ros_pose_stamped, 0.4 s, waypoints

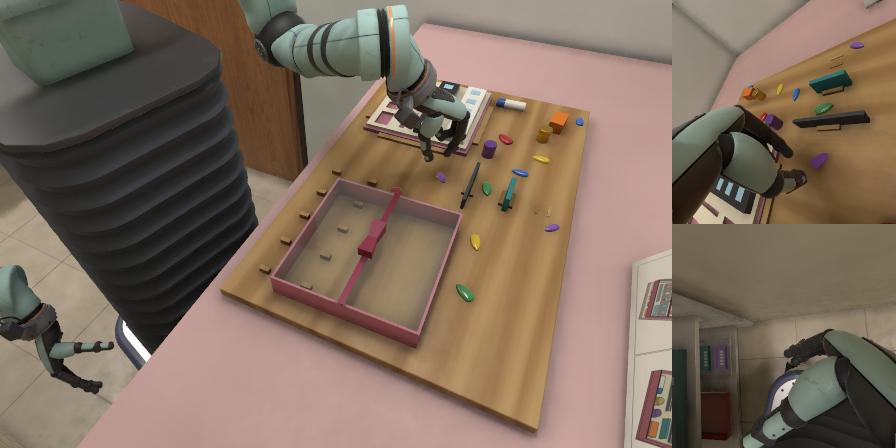R 136 -236 552, 67 57 -47, -5 -60 -80, 81, tips 13 -10 103, 18 89 104, 3 90 105. L 426 293 856, 0 0 -100, -47 -88 0, 9, tips 12 -24 104, 13 -54 105, 5 -37 63. Base. Camera 661 -176 1255, -47 48 -74, 74 68 -2
right_pose: {position: {x: 0.1355, y: -0.2360, z: 0.5515}, orientation: {x: -0.838, y: 0.183, z: -0.312, w: 0.410}}
right_gripper: {position: 0.0806}
right_thumb: {thumb_x: 0.0127, thumb_y: -0.0105, thumb_z: 0.1033}
right_index: {index_x: 0.0178, index_y: 0.0891, index_z: 0.1042}
right_middle: {middle_x: 0.0034, middle_y: 0.0897, middle_z: 0.1053}
left_pose: {position: {x: 0.4259, y: 0.2926, z: 0.8559}, orientation: {x: -0.970, y: 0.243, z: 0.001, w: 0.001}}
left_gripper: {position: 0.0086}
left_thumb: {thumb_x: 0.0124, thumb_y: -0.0242, thumb_z: 0.1044}
left_index: {index_x: 0.0128, index_y: -0.0542, index_z: 0.1053}
left_middle: {middle_x: 0.0053, middle_y: -0.0366, middle_z: 0.0625}
base: {forward: 0.0000, left: 0.0000, turn_left: 0.000}

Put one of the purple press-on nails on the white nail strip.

right_pose: {position: {x: 0.1354, y: -0.2361, z: 0.5513}, orientation: {x: -0.838, y: 0.183, z: -0.311, w: 0.410}}
right_thumb: {thumb_x: 0.0126, thumb_y: -0.0103, thumb_z: 0.1033}
right_index: {index_x: 0.0178, index_y: 0.0890, index_z: 0.1043}
right_middle: {middle_x: 0.0034, middle_y: 0.0896, middle_z: 0.1053}
left_pose: {position: {x: 0.4380, y: 0.2878, z: 0.8271}, orientation: {x: -0.970, y: 0.242, z: 0.007, w: -0.017}}
left_gripper: {position: 0.0084}
left_thumb: {thumb_x: 0.0124, thumb_y: -0.0246, thumb_z: 0.1046}
left_index: {index_x: 0.0131, index_y: -0.0543, index_z: 0.1054}
left_middle: {middle_x: 0.0052, middle_y: -0.0370, middle_z: 0.0628}
